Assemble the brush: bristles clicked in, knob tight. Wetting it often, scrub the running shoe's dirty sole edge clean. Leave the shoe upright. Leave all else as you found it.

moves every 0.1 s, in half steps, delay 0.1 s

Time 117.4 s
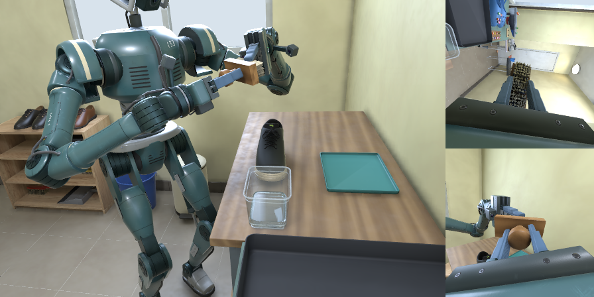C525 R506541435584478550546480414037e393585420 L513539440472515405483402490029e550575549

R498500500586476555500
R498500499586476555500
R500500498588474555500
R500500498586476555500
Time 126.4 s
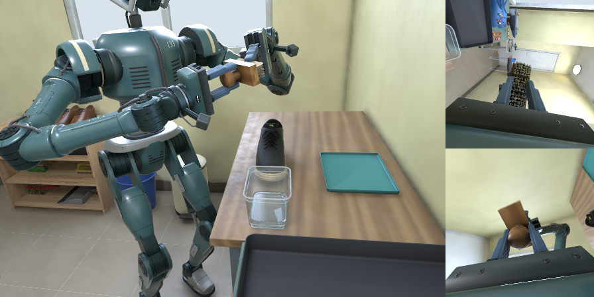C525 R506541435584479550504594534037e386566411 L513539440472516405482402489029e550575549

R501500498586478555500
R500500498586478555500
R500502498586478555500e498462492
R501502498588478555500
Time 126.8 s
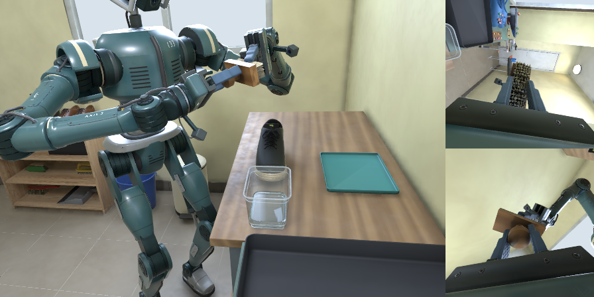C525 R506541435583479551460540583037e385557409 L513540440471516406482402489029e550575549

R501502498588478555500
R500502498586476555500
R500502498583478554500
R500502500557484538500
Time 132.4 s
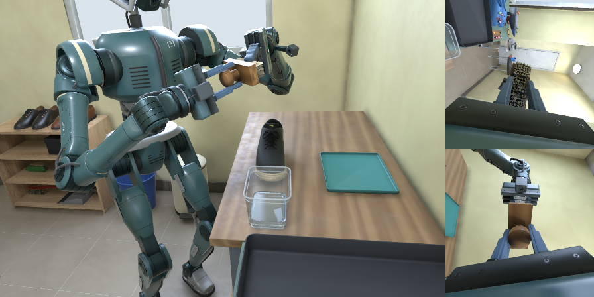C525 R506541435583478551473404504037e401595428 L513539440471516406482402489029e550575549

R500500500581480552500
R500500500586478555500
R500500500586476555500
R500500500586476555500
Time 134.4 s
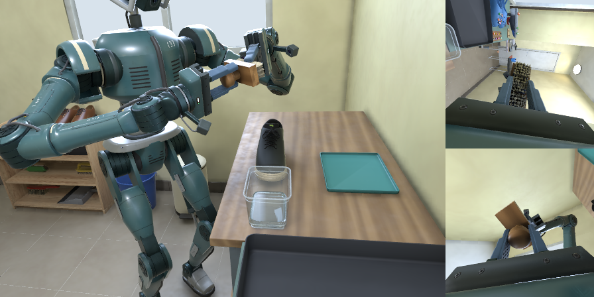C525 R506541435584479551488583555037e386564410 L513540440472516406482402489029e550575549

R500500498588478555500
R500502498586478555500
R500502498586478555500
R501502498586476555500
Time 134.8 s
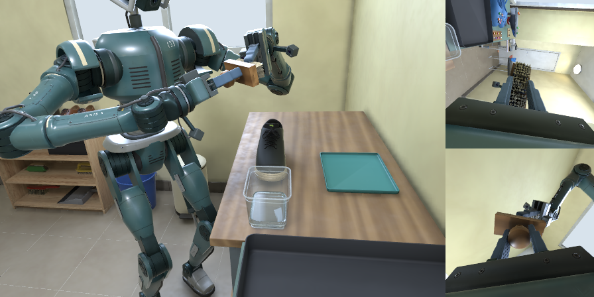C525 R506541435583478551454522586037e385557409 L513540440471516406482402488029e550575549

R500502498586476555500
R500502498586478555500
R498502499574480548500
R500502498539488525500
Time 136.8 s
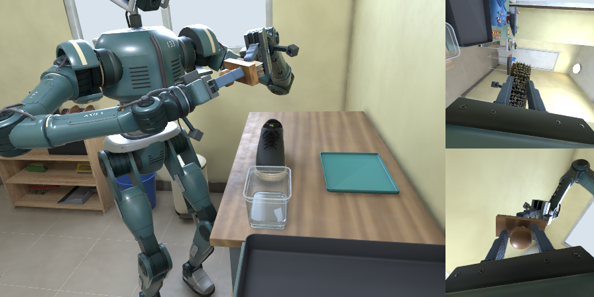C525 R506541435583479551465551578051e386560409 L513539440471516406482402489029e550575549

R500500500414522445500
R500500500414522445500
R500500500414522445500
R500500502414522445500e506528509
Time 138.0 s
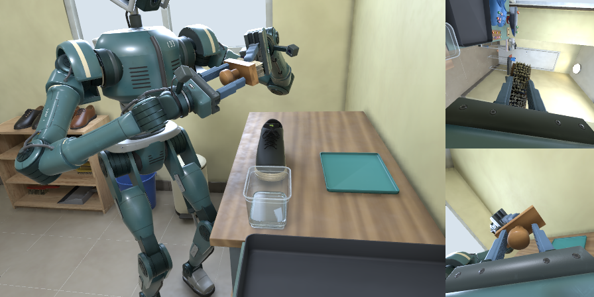C525 R506541435583478551555523420051e392582418 L513539440471516406482402489029e550575549

R500498500414522445500e512524516
R500500500414522445500
R500500500414522445500
R500500502414522445500
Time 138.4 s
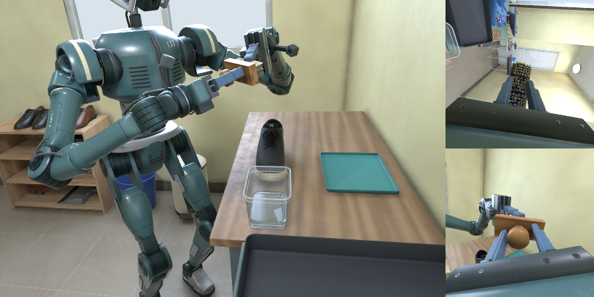C525 R506541435583479551535449421051e395587421 L513539440471516406482402489029e550575549

R500500502414522445500
R500500500414522445500
R500500500414524445500
R500500500414522445500
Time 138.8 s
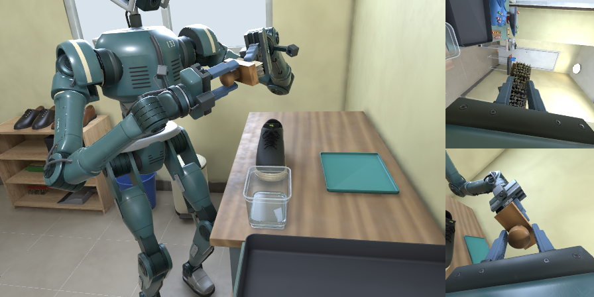C525 R506541435584478550495405468051e399593426 L513539440471516406482402489029e550575549

R500498500412522445500
R500498500426520452500
R500500500460510473500
hold
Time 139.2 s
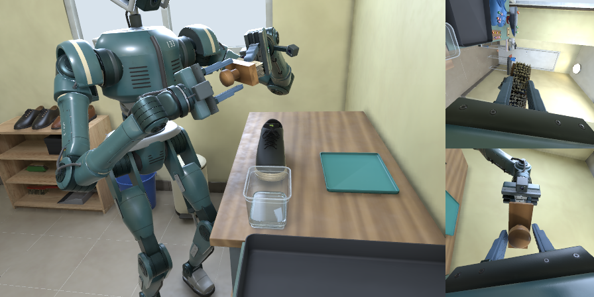C525 R506541435583478551464409519051e403596430 L513539440471516406482402489029e550575549

R500500500
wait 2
R500500500500500500460
R500500500500500500460
R500500500500500500460
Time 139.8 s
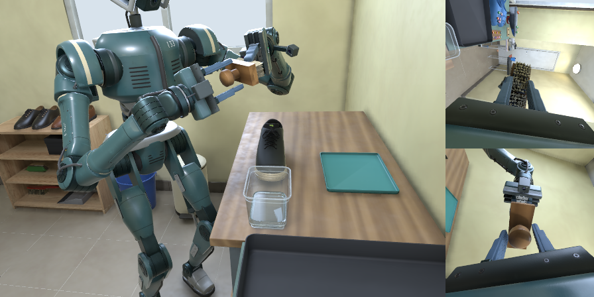C525 R506541435583478551464409520042e403596430 L513539440471516406482402489029e550575549

R500500500500500500462
R500500500500500502500
R500500500513496509500
R500500500530492520500
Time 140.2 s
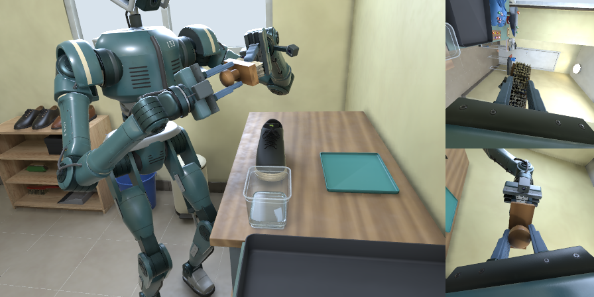C525 R506541435583478551465408519037e403596429 L513539440471516406482402489029e550575549

R500500500554486534500
R500500500573482546500
R500500500583478554500e477478475
R500500500586476555500
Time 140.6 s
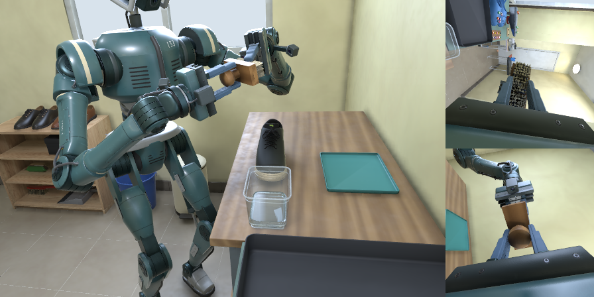C525 R506541435583478550486403481037e401594428 L513539440471516406482402489029e550575549

R498500500586476555500
R498500500586476557500
R498500500586476557500
R500500500586476557500
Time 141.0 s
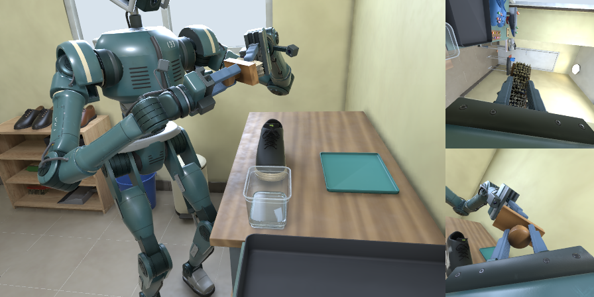C525 R506541435584478550532445423037e395588421 L513539440471515405483402490029e550575549

R498500500586476555500
R498500500586476555500
R498500500586476555500
R498498500586474555500
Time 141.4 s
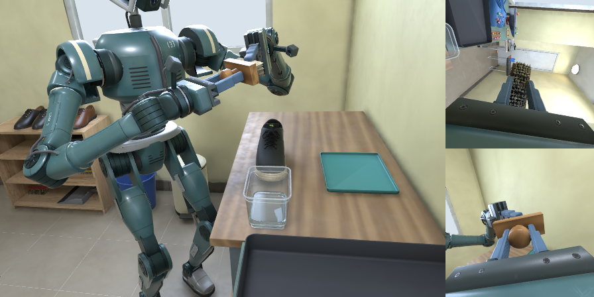C525 R506541435584478550552508415037e392583418 L513539440472515405483402490029e550575549

R498498499588474555500e487462481
R500498498588476555500
R500498498588476555500
R500500498588476555500
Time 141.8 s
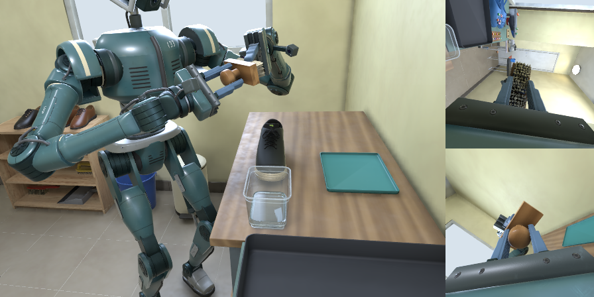C525 R506541435584479550547574453037e389575414 L513539440472516405482402489029e550575549

R500498498587476553500
R499498496585478553500
R499498496586478555500
R499500496588478555500
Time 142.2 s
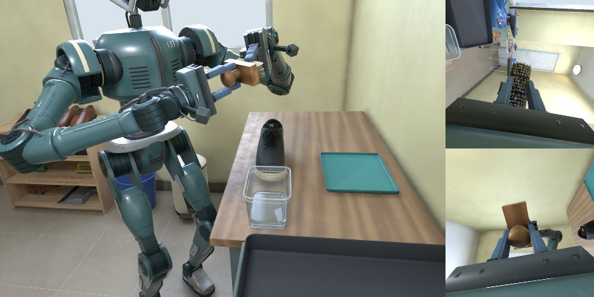C525 R506541435584479551509596525037e386566411 L513539440472516405482402489029e550575549

R500500498588478555500
R500500498588478555500
R500500498588478555500
R501502496588476555500
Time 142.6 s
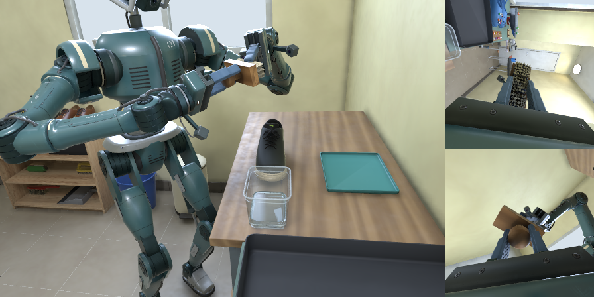C525 R506541435584479550468556576037e385560409 L513540440471516406482402489029e550575549

R501502498586476555500
R500502498586478555500
R498502499586478555500
R500502498583478554500
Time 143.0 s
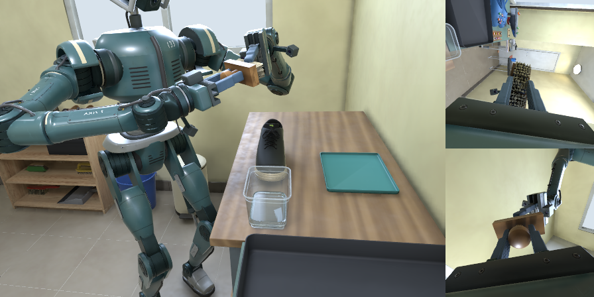C525 R506541435584478551446484582037e385553408 L513540440471516406482402489029e550575549

R500502498559484537500
hold
hold
R500502498500500500514
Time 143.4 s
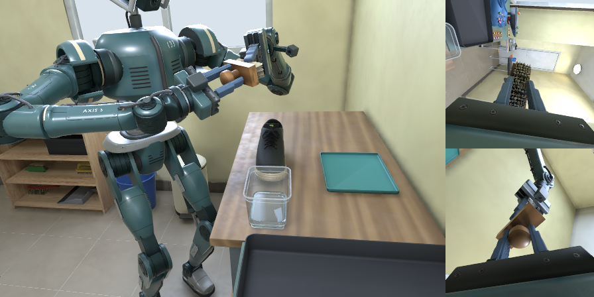C525 R506541435583478550446446565037e385551408 L513540440471516406482402489029e550575549

hold
hold
R499500502
R500500502498500499500
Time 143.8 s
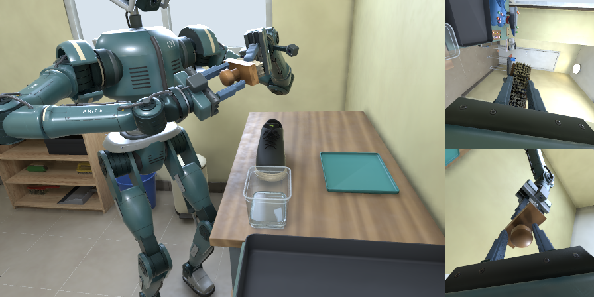C525 R506541435584478550447446565051e385551408 L513539440471516406482402489029e550575549

R500498502485502491500
R500498502470506480500
R500500502446514466500
R500500500427520454500e499520502
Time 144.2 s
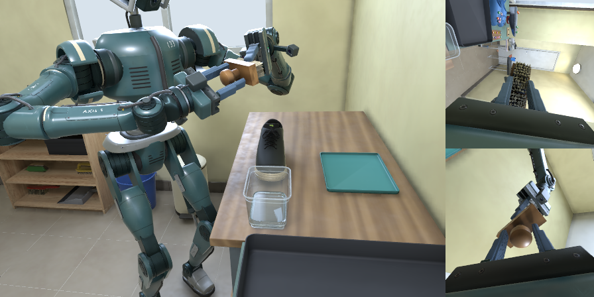C525 R506541435583478551445462574051e385553408 L513539440471516406482402489029e550575549

R498500500417522446500
R498500500414522445500
R500500500414522445500
R500500502412522445500
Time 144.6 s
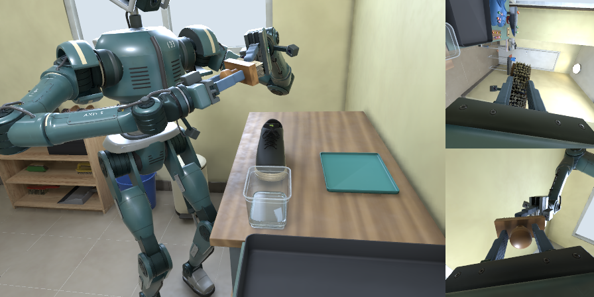C525 R506541435583478551458534584051e385559409 L513539440471516406482402489029e550575549

R500500502414522445500
R500500500414522445500
R500500500414524445500
R500498500414522445500
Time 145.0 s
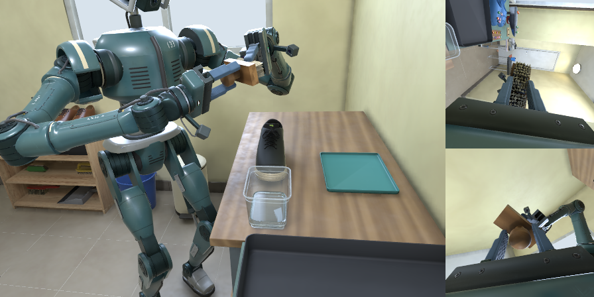C525 R506541435583479551495589546051e386566411 L513539440471516406482402489029e550575549

R500498500414522445500
R500500500414522445500
R500500502414522445500
R500500502414522445500
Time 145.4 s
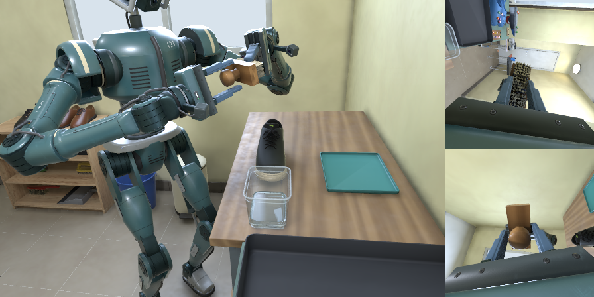C525 R506541435583479551531595489051e388572413 L513539440471516406482402489029e550575549

R500500500414522445500
R500500500414522445500e512528514
R500500500414522445500
R500500500414522445500
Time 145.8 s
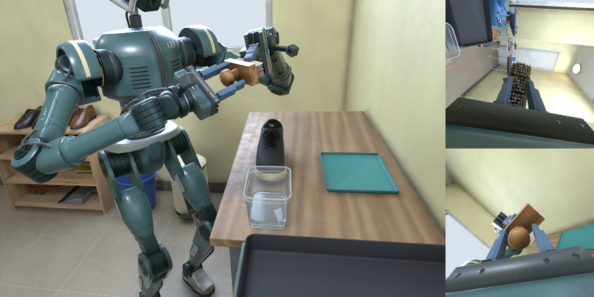C525 R506541435583479551555541427051e391580417 L513539440471516406482402489029e550575549

R500500500414522445500
R500498500414522443500
R500498500414522443500
R502500500414522445500
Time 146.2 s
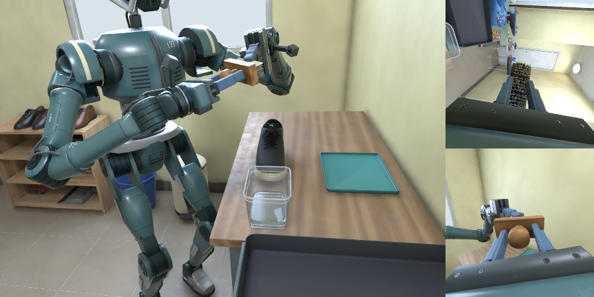C525 R506541435583478551543467416051e395588421 L513539440471516406482402489029e550575549

R500500500412524445500
R500500500414524445500
R500500502414522445500e517518518
R500500502412522445500
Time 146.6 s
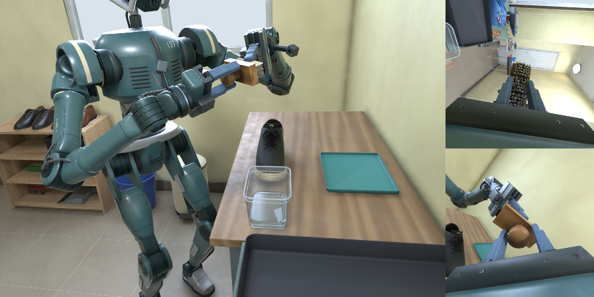C525 R506541435584478550511416446051e398592425 L513539440471516406482402489029e550575549

R500498500412522443500
R500500500415522447500
R505500503444514464500
R510496506476506485500
